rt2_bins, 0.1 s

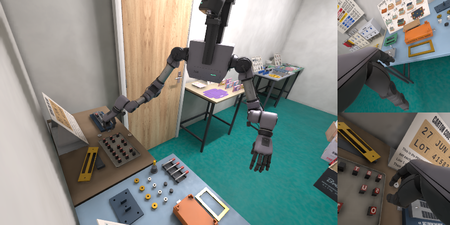R 501 -525 83, 0 0 -100, 72 -70 0, 9, tips 15 29 124, 22 64 125, 5 43 74, -11 40 66, -27 38 59. L 487 386 198, 0 0 -100, -100 0 0, 96, tips 15 12 123, 26 -105 124, 5 -106 125, -16 -106 122, -40 -102 103. Base. Camera 1214 162 795, -81 -29 -51, -38 92 8

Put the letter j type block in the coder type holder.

0 137 144 128 127 127 129 229 128 128 128 128 128 128 128 128 128 128 128 128 128 128 128 128 128 128 128 128 128 0 128 128 128 128 128 128 128 128 128 128 128 128 128 128 128 128 128 128
